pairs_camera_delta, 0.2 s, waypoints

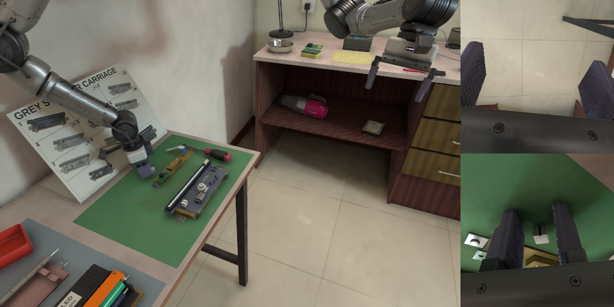R -275 52 966, 17 76 62, -34 -55 76, 32. L 368 -144 670, -21 90 38, -84 -36 40, 94. Base. Camera 621, -4 -80 -60

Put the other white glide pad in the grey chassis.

R: position x=+0 y=-1 z=+0 rotation rx=+0.3 ry=-0.2 rz=+0.3 grip=-32 | L: position x=+0 y=+0 z=+0 | base forward=+0 left=+0 turn_left=+0.0
